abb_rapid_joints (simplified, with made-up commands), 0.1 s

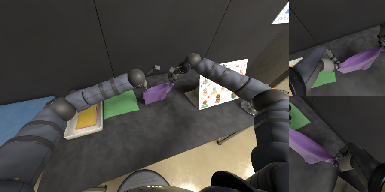R joints 77 53 -72 94 63 -65 25, 633 -273 171, 3 -8 -100, 96 27 1, 0, tips 15 39 123, 17 54 124, 7 45 63, -10 43 56, -22 41 51. L joints 74 11 -75 94 36 -84 98, 587 -83 169, 10 -36 -93, -97 -25 0, 0, tips 14 -41 125, 17 -56 127, 6 -45 63, -10 -43 56, -22 -42 51. Torso joints 689. Base. Head -8 46. Camera 130 -12 581, 69 -10 -72, -14 -99 0
T_ROB_R: MoveAbsJ [77.1,53.2,-72.4,94.0,62.9,-65.3,25.2], v10, fine, tool0;
T_ROB_R: g_MoveTo 0.0;
T_ROB_R: Set_thumb [15.5,38.8,123.1];
T_ROB_R: Set_index [16.7,53.5,124.1];
T_ROB_R: Set_middle [6.8,44.8,62.7];
T_ROB_R: Set_ring [-10.5,42.6,56.2];
T_ROB_R: Set_little [-22.0,41.5,51.3];
T_ROB_L: MoveAbsJ [73.9,11.0,-75.1,93.8,36.0,-84.5,98.4], v10, fine, tool0;
T_ROB_L: g_MoveTo 0.0;
T_ROB_L: Set_thumb [14.4,-41.3,125.1];
T_ROB_L: Set_index [16.6,-55.6,126.7];
T_ROB_L: Set_middle [6.1,-44.9,62.6];
T_ROB_L: Set_ring [-10.1,-43.3,55.7];
T_ROB_L: Set_little [-21.8,-41.7,50.8];
Set_torso [688.6];
Set_base [0.0,0.0,0.0];
Set_head [-8.1,45.9];

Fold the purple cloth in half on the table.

T_ROB_R: Set_thumb [17.4,54.2,117.0];
T_ROB_R: Set_index [19.1,38.4,117.2];
T_ROB_R: Set_middle [6.8,44.8,63.1];
T_ROB_R: Set_ring [-10.7,42.8,55.8];
T_ROB_R: Set_little [-21.6,41.5,51.3];
T_ROB_L: Set_thumb [17.3,-67.6,113.7];
T_ROB_L: Set_index [21.3,-28.0,113.7];
T_ROB_L: Set_middle [6.1,-44.7,63.2];
T_ROB_L: Set_ring [-10.4,-42.9,55.7];
T_ROB_L: Set_little [-21.2,-41.3,51.1];
